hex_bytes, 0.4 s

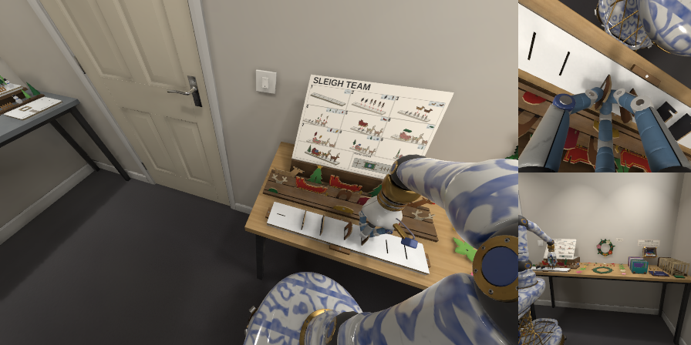R 322 541 250, 2 100 -6, -95 3 32, 1, tips 0 -11 147, 5 5 146, -5 5 146. Base. Head 16 48. Camera 605, 0 74 67, 100 0 0

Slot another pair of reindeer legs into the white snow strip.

800800800800800800F438007CC7EE8328177FA7C581A7FA800800800800800
